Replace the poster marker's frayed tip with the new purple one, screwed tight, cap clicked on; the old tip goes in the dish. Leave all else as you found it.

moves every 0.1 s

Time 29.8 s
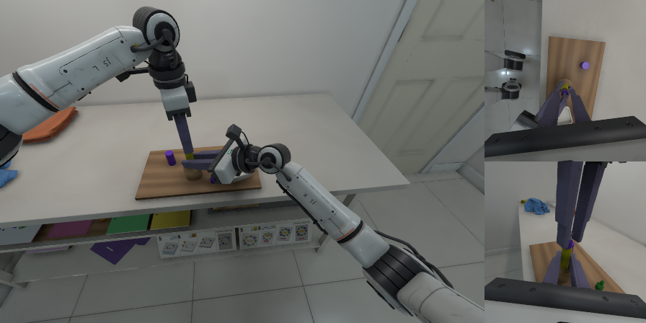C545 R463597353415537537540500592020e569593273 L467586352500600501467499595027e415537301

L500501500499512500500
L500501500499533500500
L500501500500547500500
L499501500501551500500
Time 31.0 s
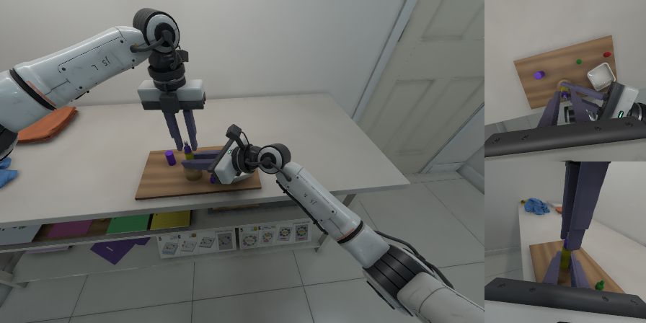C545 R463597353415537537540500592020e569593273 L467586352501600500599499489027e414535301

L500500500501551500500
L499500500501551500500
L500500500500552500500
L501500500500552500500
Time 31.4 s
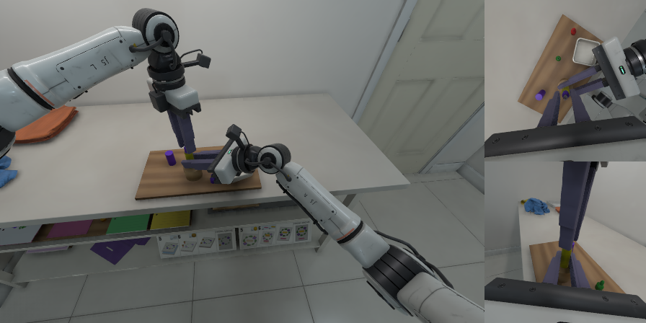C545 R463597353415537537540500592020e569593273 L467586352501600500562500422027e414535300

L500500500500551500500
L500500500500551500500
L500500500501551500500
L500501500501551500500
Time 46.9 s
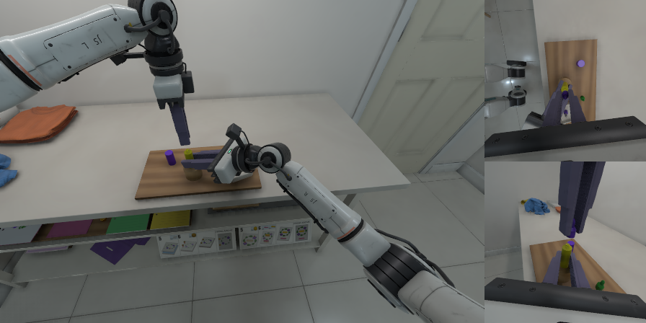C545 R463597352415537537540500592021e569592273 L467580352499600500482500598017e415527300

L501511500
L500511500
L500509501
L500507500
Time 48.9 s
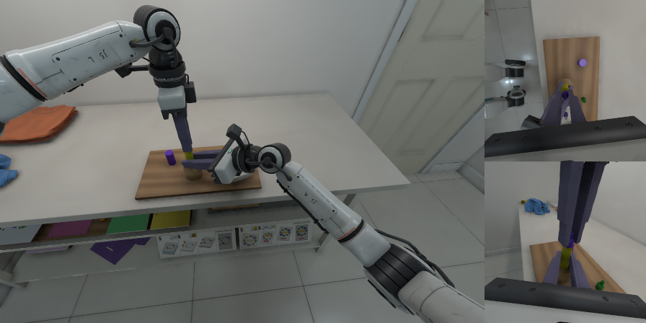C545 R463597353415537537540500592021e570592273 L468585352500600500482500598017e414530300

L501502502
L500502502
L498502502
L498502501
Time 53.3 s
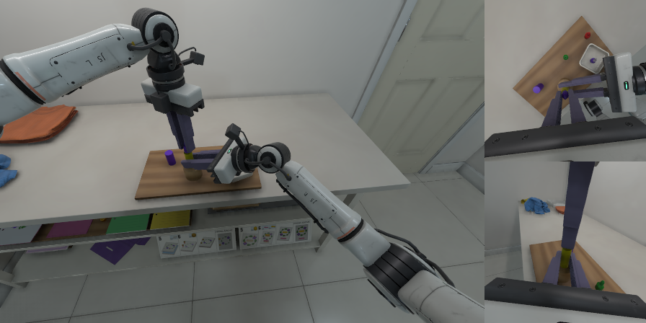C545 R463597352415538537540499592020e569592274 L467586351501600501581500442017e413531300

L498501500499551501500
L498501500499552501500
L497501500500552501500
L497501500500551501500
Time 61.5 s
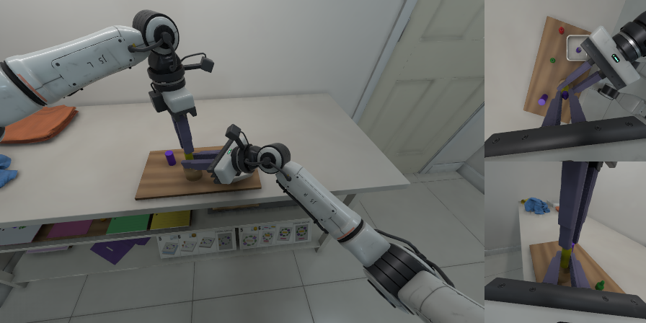C545 R463597352415537537540500592020e569592273 L467587351501600500544500410017e413532300

L498501500500553501500
L497501500500553501500
L497501500500553501500
L497501500500552501500
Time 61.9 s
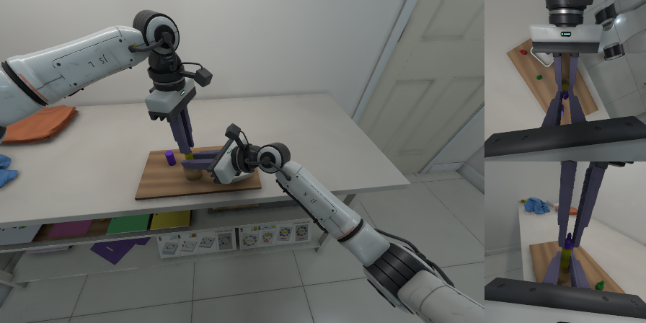C545 R463597353415538537540500592020e569592274 L467587351500600500465500406017e413532300

L498501500500552501500
L498501501500553501500
L498501501500553500500
L498501501501553500500
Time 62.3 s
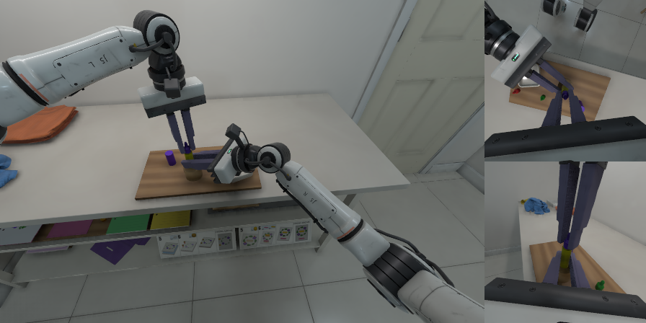C545 R463597353415538537540500592020e569592274 L467587351500600500408500461017e413532300

L498501501501553500500
L499501501500553501500
L499501501500553501500
L499501501501541500500
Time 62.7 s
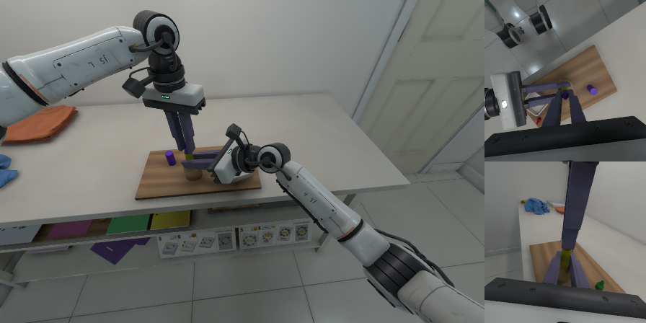C545 R463597353415537537540501592020e569592273 L467587351500600500409500540017e413532300

L499501501501519500500
hold
hold
L499501501500500501510
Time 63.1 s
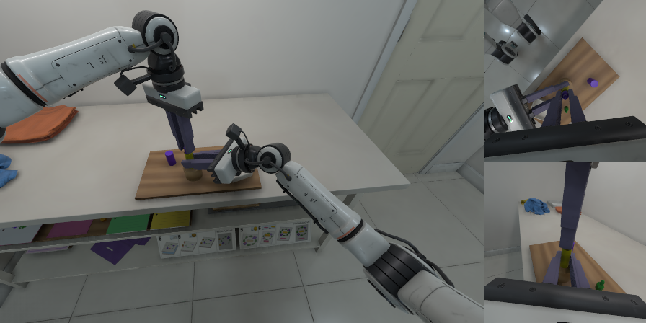C545 R463597353415537537540500592020e569592273 L467587351500600500417500556017e413532300

hold
hold
hold
hold
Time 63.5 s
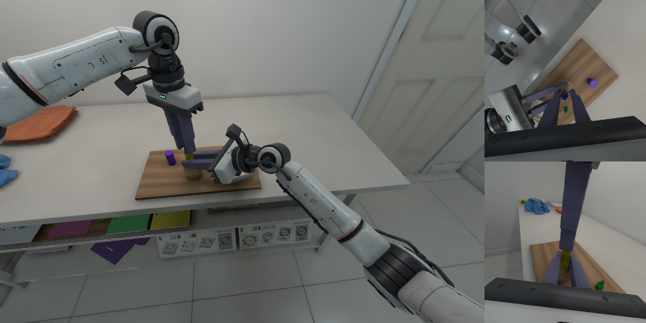C545 R463597352415537537540500592020e569592273 L466587351500600500417500556027e413532300

hold
L501500500500496500500
L501500500500477500500
L500499500500457500500
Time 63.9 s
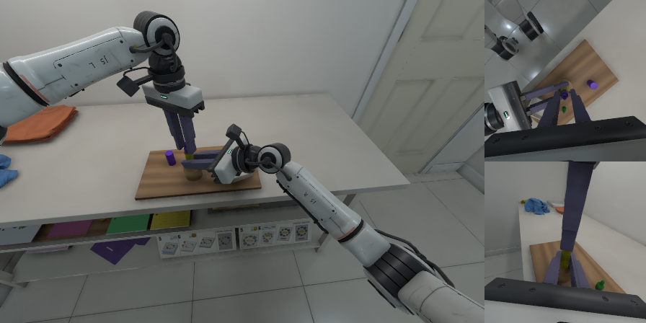C545 R463597352415537537540500592020e569592273 L466587351500600500409500542027e413532300

L500499500500449500500
L500500500501447500500
L500500499501447500500
L500500499500447499500e499497500
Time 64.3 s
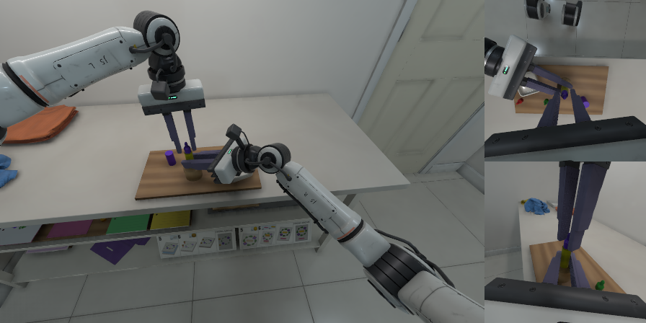C545 R463597352415537537540500592020e569592273 L466587351499600501406500465027e413532300

L500500500500447499500
L499500501500446500500
L500500500500446500500
L500500500500447500500
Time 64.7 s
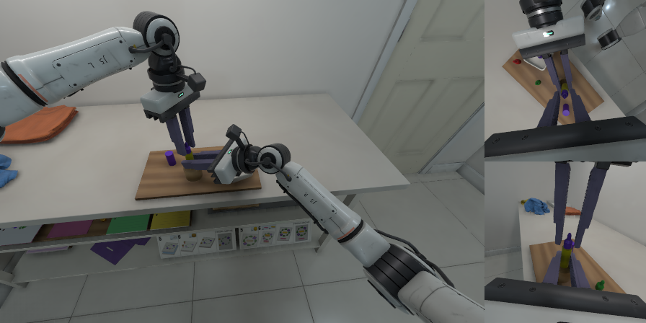C545 R463598352415537537540500592020e569592273 L466587351500600500463500407027e413532300

L500500500500447500500
L500500500500447499500
L500500500500447499500
L500500500500447500500
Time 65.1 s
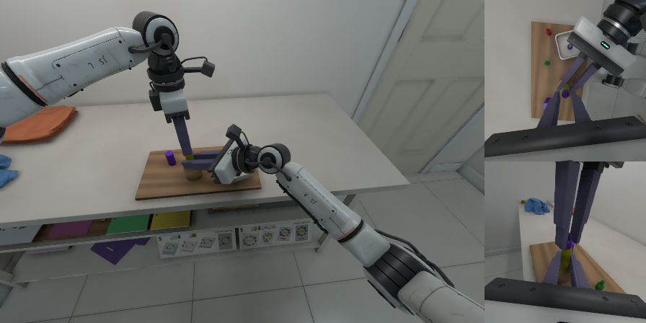C545 R463598352415537537540500592020e569592273 L466587351500600500542500409027e413532300

L500500500500447500500
L500500500500447500500
L500500500500447500500
L500500500500447500500
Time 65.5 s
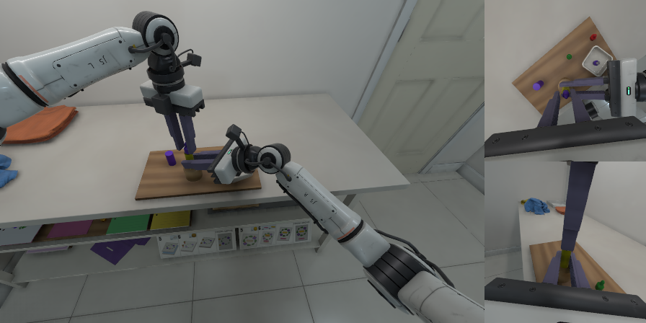C545 R463598352415537537540500592020e569592273 L466587351500600500595500468027e413532300

L500500500500447500500
L500500500500447500500
L500500500500447500500e500496500
L500500500500447500500
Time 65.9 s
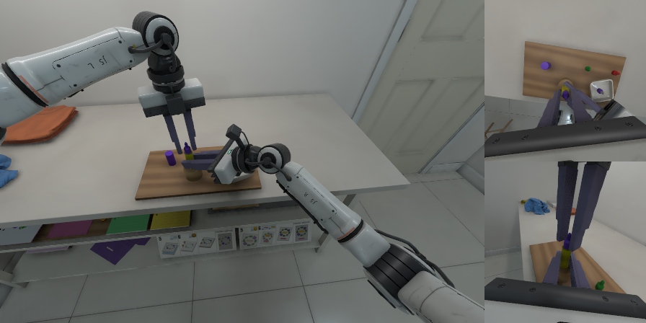C545 R463598352415537537540500592020e569593273 L466587351500600500593500538027e413532300

L500499500500447500500
L500499499500447500500
L500500499500447500500
L500500500500447500500
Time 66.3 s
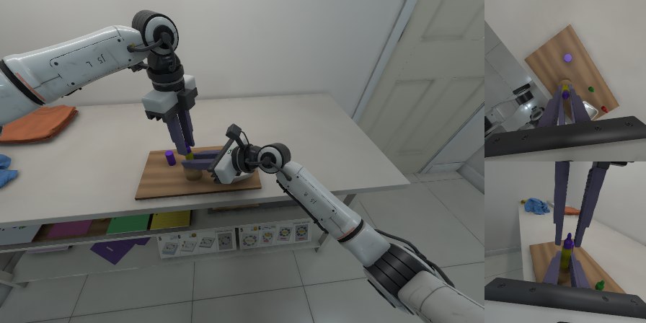C545 R463597352415537537540500592020e569592273 L466587351500600501536499593027e412531300

L500500500500446500500
L500500500499450500500
L500500500499470500500
L500500500500490500500
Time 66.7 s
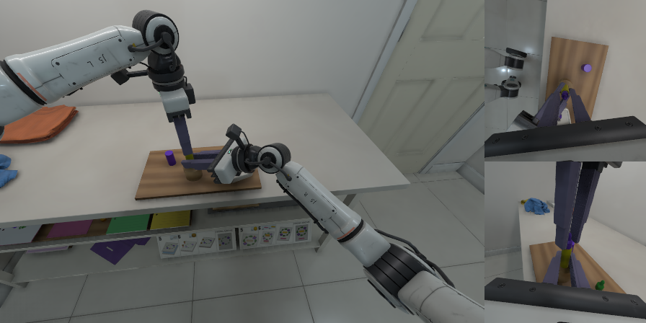C545 R463597352415537537540500592020e569592273 L466587351500600500461500592027e413531300

hold
L500500500500500500473
hold
hold
hold
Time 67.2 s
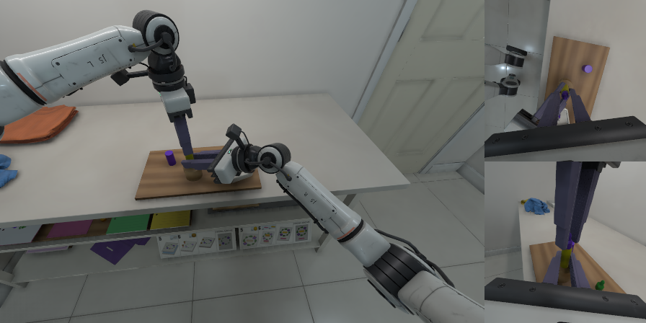C545 R463597352415537537540500592020e569592273 L466587351500600500459500591022e413531300

hold
hold
L500500500500504500500
L500500500500523500500
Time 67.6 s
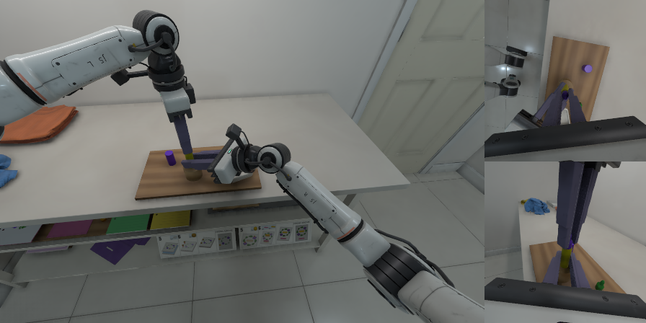C545 R463597352415537537540500592020e569592273 L466587351500600500461500592017e413531300

L500500500500543500500
L500500500500551500500
L500500500500553500500
L500500500500553500500
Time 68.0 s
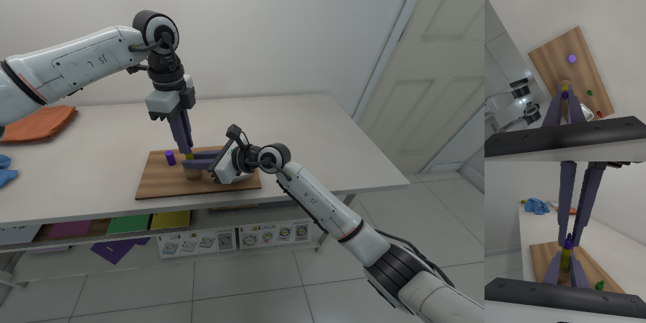C545 R463597352415537537540500592020e569592273 L466587351500600500532500595017e413531300

L500500500500553500500
L500500499500553500500
L500500499500553500500
L499500499500554500500
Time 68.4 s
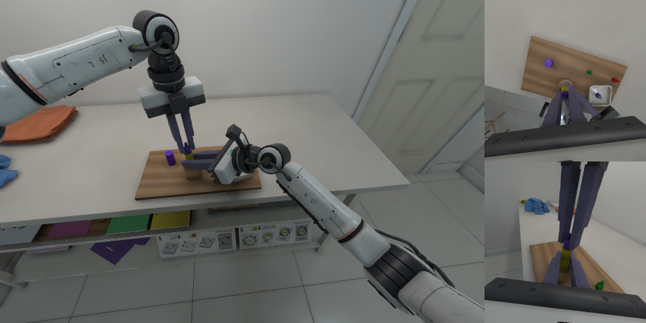C545 R463597352415537537540500592020e569592273 L467587352500600500591500541017e413532300

L499500499500554500500
L499500499500553500500
L499501499500553501500
L499501499500553501500
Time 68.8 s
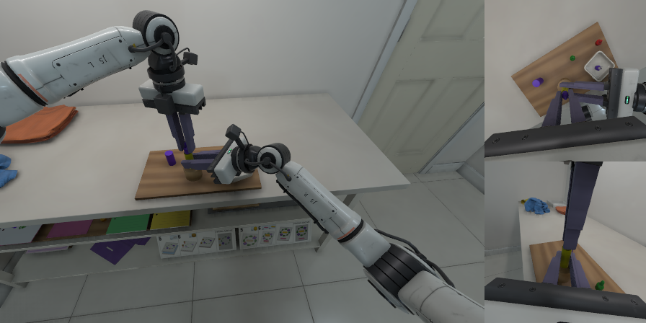C545 R463597352415537537540499592020e569592273 L467587352500600500592500461017e413532300

L498501499500553501500
L498501499500553501500
L498501500500553501500
L498501500500553501500
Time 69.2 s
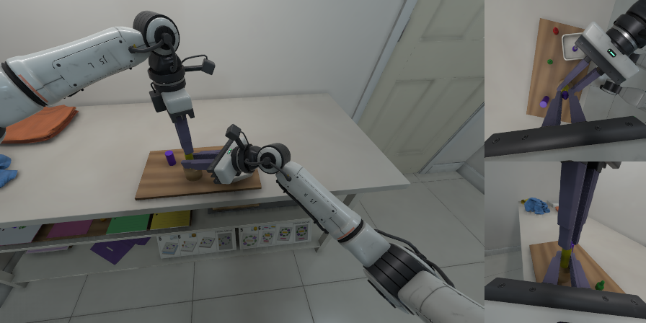C545 R463597352415537537540500592020e569592273 L467587351500600501535500406017e413532300

L498501500500553501500
L497501500500553501500
L497501500500553501500
L498501500500553501500
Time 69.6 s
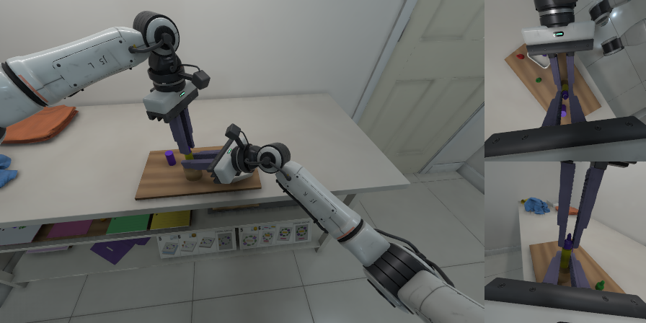C545 R463597352415538537540500592020e569592274 L467587351500600500455500410017e413532300

L498501501500552501500
L498501501500553501500
L498501501500553500500
L498501501500553500500
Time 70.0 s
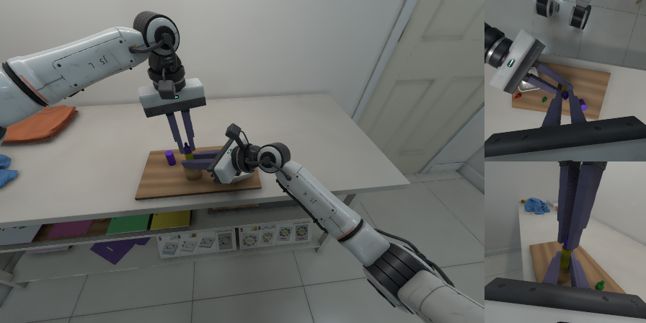C545 R463597353415538537540500592020e569592274 L467587351501600500404500471017e413532300

L498501501501553501500
L499501501501553501500
L499501501500549501500
L499501501500530500500
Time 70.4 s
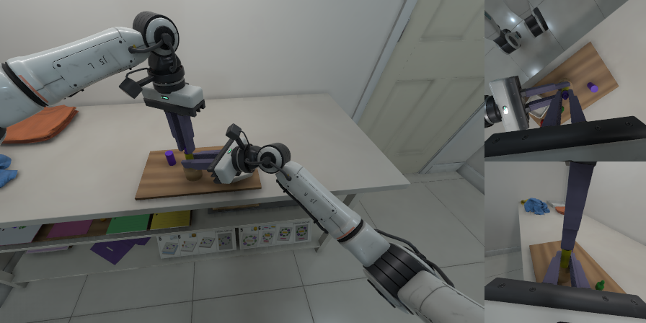C545 R463597353415537537540501592020e569592273 L467587351500600500412500548017e413532300

L499501501501510500500
hold
L499501501500500501500
hold
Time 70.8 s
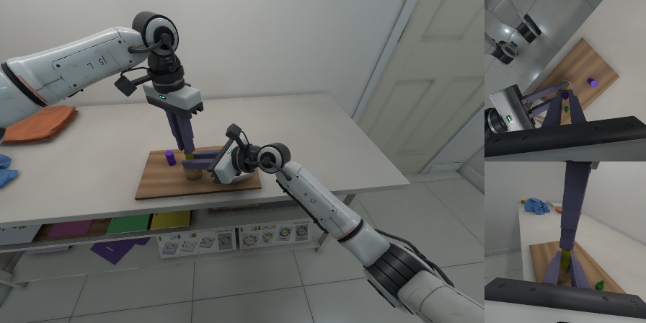C545 R463597353415537537540500592020e569592273 L467587351500600500417500556017e413532300

hold
L499501501501499500510
hold
hold
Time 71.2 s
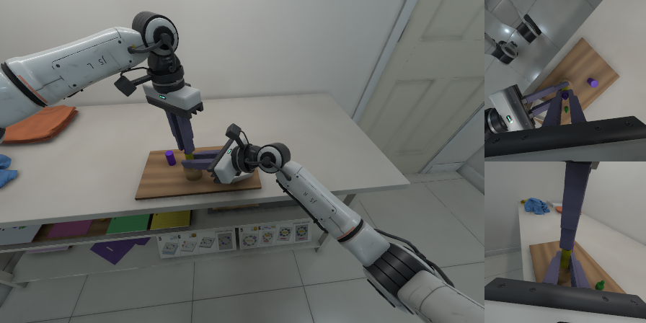C545 R463597353415537537540500592020e569592274 L467587351501600500417500556017e413532300

hold
hold
hold
L501500499500496500500
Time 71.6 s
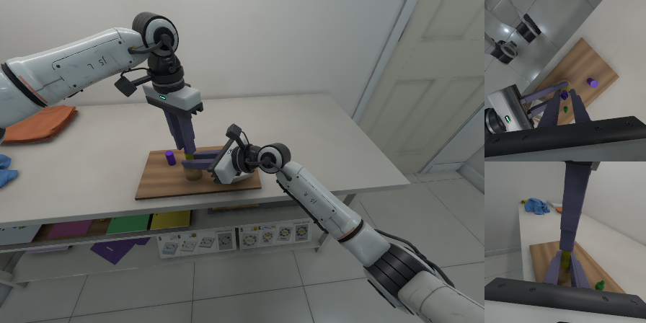C545 R463597352415537537540500592020e569592273 L466587351500600500417500555027e413532300

L501500499500477500500
L500499500500457500500
L500499500500449500500
L500500500500447500500
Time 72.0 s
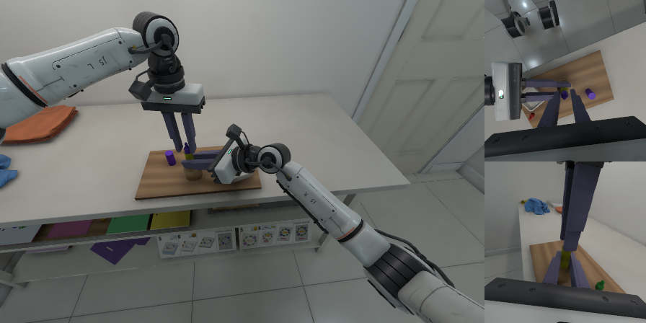C545 R463597352415537537540500592020e569592273 L466587351500600500400500504027e413532300

L500500500500447500500e499497499
L500500500500447500500
L500500500500447500500
L500500500500447499500
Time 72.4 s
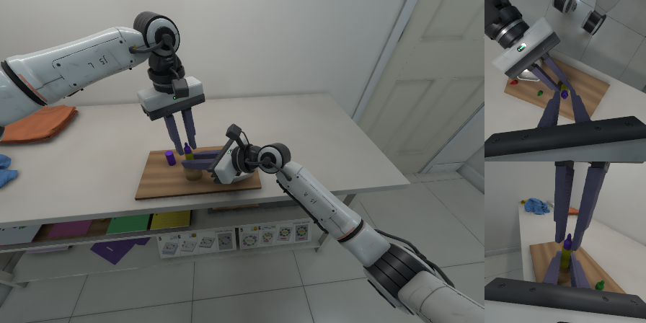C545 R463597352415537537540500592020e569592273 L466587351499600500428500430027e413532300

L500500500500447499500
L500500500500447500500
L500500500500447500500
L500500500500447500500
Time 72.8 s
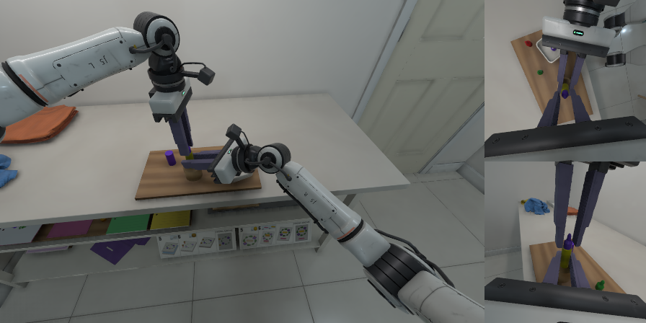C545 R463597352415537537540500592020e569592273 L466587351500600500502500400027e413532300

L500500500500447500500
L500500500500447500500
L500500500500447500500
L500500500501447500500
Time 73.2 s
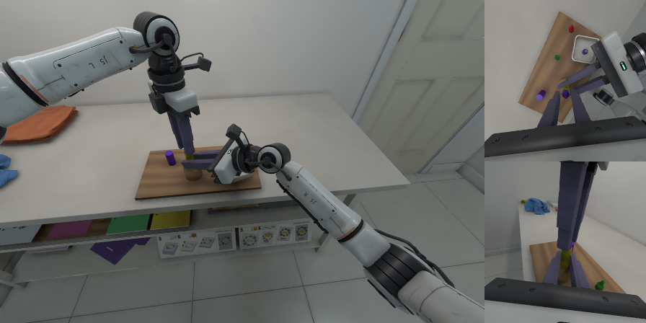C545 R463597352415537537540500592020e569592273 L466587351500600500574500433027e413532300

L501500500501447500500
L500500500500446500500
L500500500500446500500
L500500500500447500500
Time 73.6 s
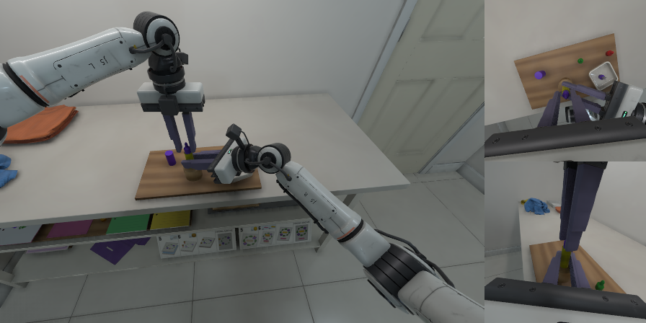C545 R463597352415537537540500592020e569592273 L466587351500600500600500509027e413532300

L500500500500447500500e499497499
L500500500500447500500
L500499500500447500500
L500499500500447500500
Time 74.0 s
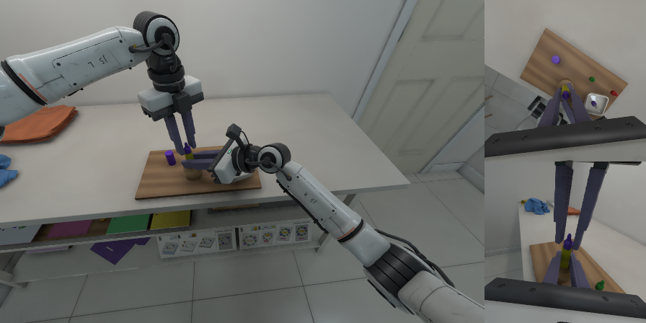C545 R463597352415537537540500592020e569592273 L466587351500600500562500578027e413531300

L500500500500447500500
L500500500500447500500
L500500500500447500500
L500500499500451500500
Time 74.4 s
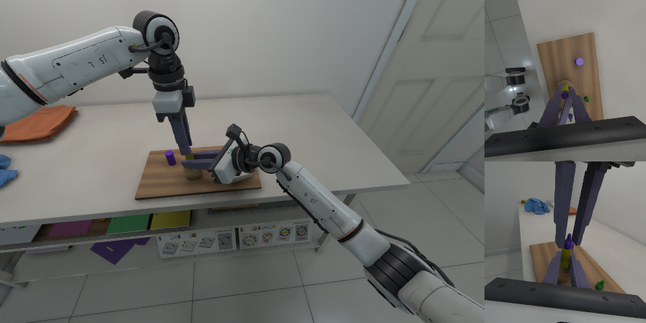C545 R463597352415537537540500592020e569592273 L466587352500600500486500599027e413531300

L500500499500470500500
L500500500500489500500
hold
L500500500500501500473
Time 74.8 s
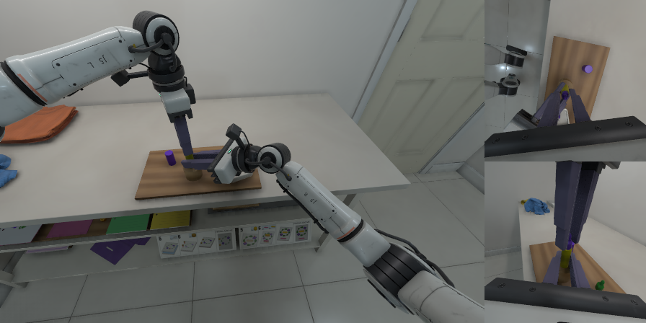C545 R463597352415537537540500592020e569592273 L466587351500600500459500591027e413532300

L500500500500501500500
hold
hold
hold
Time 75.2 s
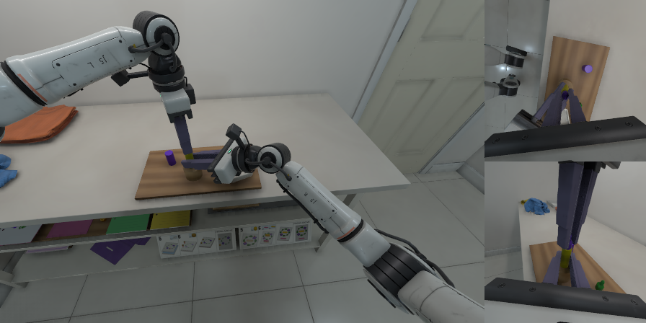C545 R463597353415537537540500592020e569592273 L466587351500600500459500591017e413532300

hold
L500500500500503500500
L500500500500521500500
L500500500500539500500
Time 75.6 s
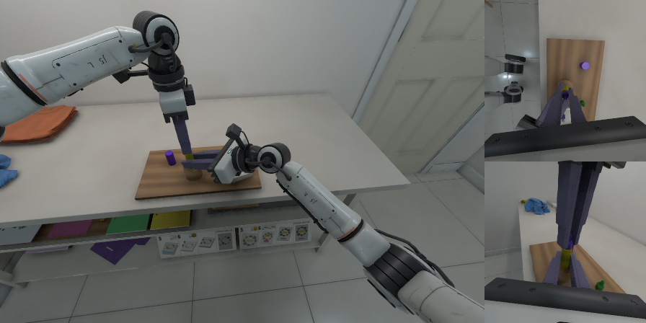C545 R463597352415537537540500592020e569592273 L466587351500600500481500598017e413532300

L500500500500547500500
L500500500500549500500
L500500500500549500500
L500500500500549500500
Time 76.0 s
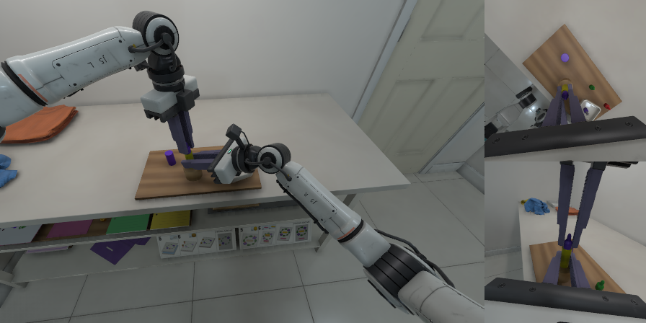C545 R463597352415537537540500592020e569592273 L466587352500600500552500585017e413532300

L500500499500549500500
L500501499500549500500
L500501499500549500500
L499501499500549501500
